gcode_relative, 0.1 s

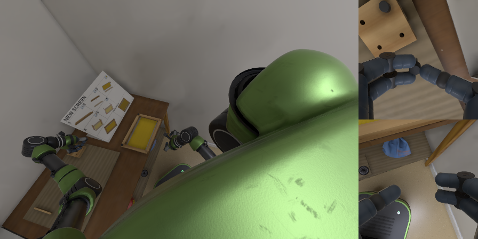R 334 -140 876, 58 3 -82, 33 -92 20, 40, tips 0 -29 130, 12 28 130, -12 28 131. L 637 343 880, 10 3 -99, 12 -99 -2, 4, tips 0 10 129, 12 -11 131, -12 -10 131. Base. Head -37 62. Camera 85 -37 1652, 37 -28 -88, -60 -80 0

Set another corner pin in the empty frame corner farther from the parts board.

T1 G91 G1 X0.0 Y0.0 Z0.0 A0.0 B0.0 C0.0 S40.0
T2 G91 G1 X-14.5 Y-15.9 Z3.7 A-0.6 B-3.2 C0.1 S0.0
